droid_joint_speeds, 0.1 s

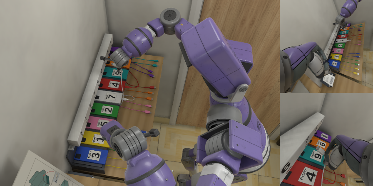R joints 114 45 -109 95 66 -100 148, 520 -304 996, 13 1 -99, -7 -100 -2, 0, tips 18 40 107, 20 52 108, 7 45 63, -10 43 56. L joints 137 74 -83 116 112 -80 3, 394 234 1260, 0 0 -100, -71 70 0, 4, tips 18 -33 107, 18 -61 108, 6 -43 74, -10 -40 66. Torso joints 486. Base. Camera 256 595 2078, 10 -57 -82, -98 -17 0

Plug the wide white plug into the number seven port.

[-0.03, -0.06, 0.01, -0.08, -0.02, 0.00, 0.06, 1.00, 0.000, 0.000, 0.000, 0.000, 0.000, 0.000, 0.000, 0.000, 0.000, 0.000, 0.000, 0.000, 0.00, 0.00, 0.00, -0.01, 0.00, 0.00, -0.01, 0.95, 0.000, 0.000, 0.000, 0.000, 0.000, 0.000, 0.000, 0.000, 0.000, 0.000, 0.000, 0.000, 0.000, 0.000, 0.000, 0.00]
